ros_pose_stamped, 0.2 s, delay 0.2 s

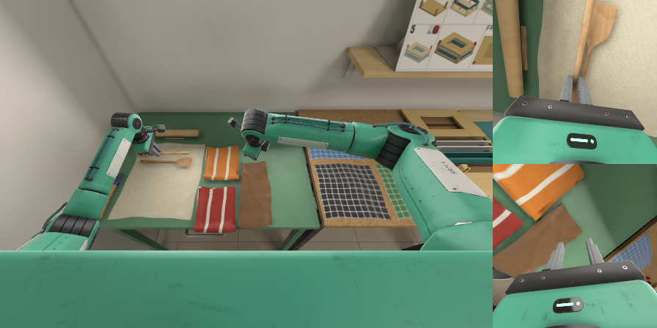R 583 -40 933, 30 -8 -95, 86 -40 31, 44. L 651 397 841, 15 -10 -98, -99 -3 -15, 10. Base. Head 0 55. Camera 128 2 1506, 57 0 -82, 0 -100 0
right_pose: {position: {x: 0.5828, y: -0.0400, z: 0.9325}, orientation: {x: 0.830, y: 0.535, z: 0.106, w: 0.118}}
right_gripper: {position: 0.0435}
left_pose: {position: {x: 0.6513, y: 0.3969, z: 0.8407}, orientation: {x: -0.712, y: 0.696, z: -0.090, w: 0.016}}
left_gripper: {position: 0.0101}
base: {forward: 0.0000, left: 0.0000, turn_left: 0.000}
head: {pan: 0.000, tilt: 0.961}

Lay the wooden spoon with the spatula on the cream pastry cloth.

right_pose: {position: {x: 0.5828, y: -0.0399, z: 0.9325}, orientation: {x: 0.830, y: 0.535, z: 0.106, w: 0.119}}
left_pose: {position: {x: 0.6491, y: 0.3929, z: 0.8162}, orientation: {x: -0.703, y: 0.705, z: -0.093, w: 0.016}}
left_gripper: {position: 0.0066}
base: {forward: 0.0000, left: 0.0002, turn_left: 0.000}
